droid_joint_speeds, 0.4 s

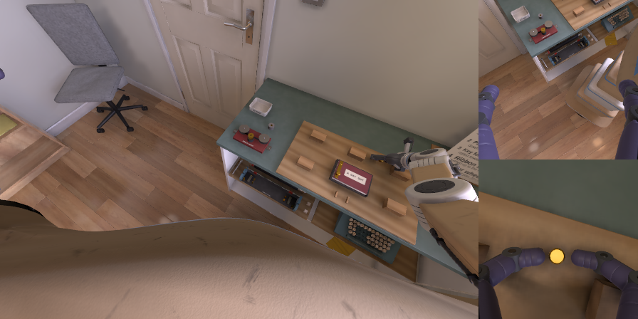R joints 40 16 55 32 2 -47 39, 510 -558 10, 50 -7 -87, -14 -99 0, 25, tips 0 -21 130, 0 20 130. L joints 77 122 -12 140 -62 67 -164, 175 327 524, 40 -51 -76, -80 -60 -2, 126, tips 0 75 146, 0 -74 147. Torso joints 598. Base. Head 8 62. Camera 77 10 668, 46 7 -89, 15 -99 0

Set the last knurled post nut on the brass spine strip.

[0.01, 0.01, 0.00, -0.02, 0.00, 0.01, 0.00, 0.88, 0.000, 0.014, 0.000, 0.000, -0.013, -0.001, 0.00, 0.00, 0.00, 0.00, 0.00, 0.00, 0.00, 0.00, 0.000, 0.000, 0.000, 0.000, 0.000, 0.000, 0.000, 0.000, 0.000, 0.000, 0.00, 0.00]
